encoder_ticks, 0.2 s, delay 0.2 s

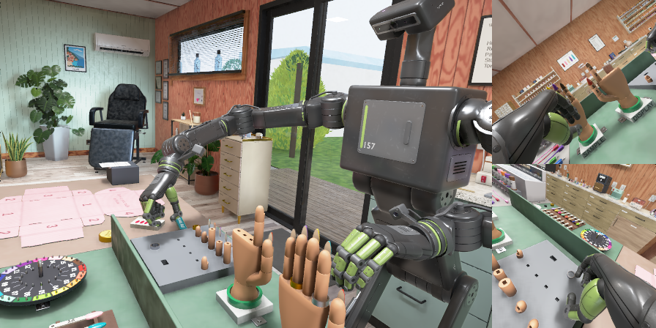R joints 73 56 -87 77 108 -40 -5, 570 -276 881, -11 33 -94, 94 33 1, 19, tips 16 23 106, 17 71 108, 6 43 74, -10 40 66, -22 39 60. L joints 37 68 -72 134 -29 -49 93, 451 176 940, 63 -19 -75, -72 21 -66, 8, tips 15 -36 124, 21 -58 125, 4 -58 125, -12 -58 122, -28 -60 109. Torso joints 426. Camera 858 461 1218, -57 -80 -21, -82 57 6
2877,2690,1056,2925,3273,1597,1989,19,16,23,106,17,71,108,6,43,74,-10,40,66,-22,39,60,2466,2821,1224,3578,1715,1489,3105,8,15,-36,124,21,-58,125,4,-58,125,-12,-58,122,-28,-60,109,426

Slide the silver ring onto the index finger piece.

2917,2622,992,2886,3207,1658,2134,19,16,23,107,16,71,108,6,43,74,-10,40,66,-21,39,60,2465,2822,1224,3579,1713,1488,3105,8,15,-35,124,21,-59,125,4,-58,126,-12,-58,122,-28,-60,109,426
